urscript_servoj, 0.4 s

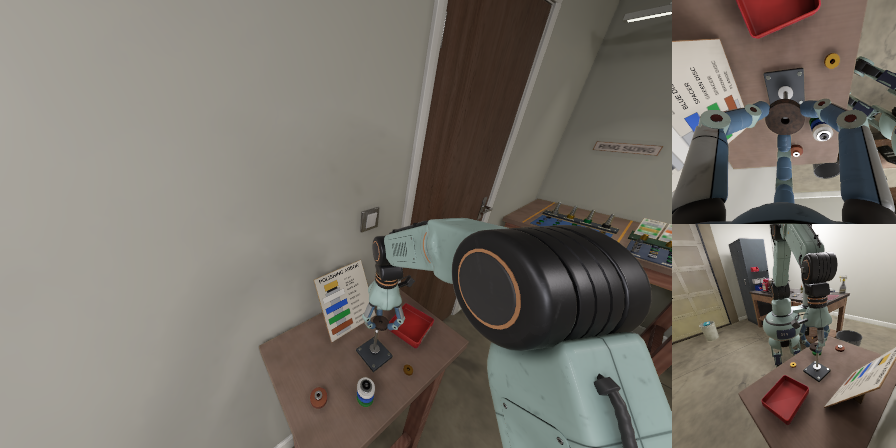R joints -4 25 92 0 55 -169, 517 39 146, 1 0 -100, -99 12 -1, 40, tips 0 -27 146, 25 15 146, -24 14 146. Torso joints 282. Base. Camera 63 204 702, 89 -6 -45, -7 -100 0
servoj([-0.0733, 0.4394, 1.6044, -0.0086, 0.9590, -2.9416])
rq_move(182)
set_thumb([0.000, -0.027, 0.146])
set_index([0.025, 0.015, 0.146])
set_middle([-0.024, 0.014, 0.146])
set_torso([0.282])
set_base([0.000, 0.000, 0.0000])

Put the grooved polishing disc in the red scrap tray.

servoj([0.0586, 0.5586, 1.3918, 0.0084, 1.0573, -2.9551])
rq_move(209)
set_thumb([0.000, -0.014, 0.141])
set_index([0.009, 0.006, 0.140])
set_middle([-0.009, 0.005, 0.139])
